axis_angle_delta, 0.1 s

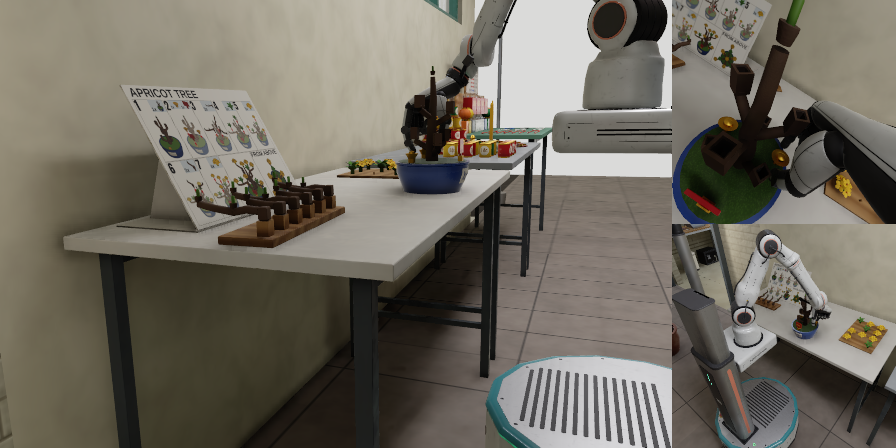R 525 -162 850, -3 17 -98, 99 11 -1, 26, tips 21 33 176, 22 100 178, 9 62 100, -14 58 91, -31 56 82. Base. Camera 128 1374 945, 39 -90 -19, -92 -39 -2

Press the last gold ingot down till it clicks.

position: 0.1 0.0 0.3; gripper: 2.6; thumb: 0.0 0.0 0.0; index: 0.0 -0.1 0.0; middle: 0.0 0.0 0.3; ring: 0.0 -0.1 0.2; little: 0.1 0.0 0.1
base: 0.0 0.0 0.0
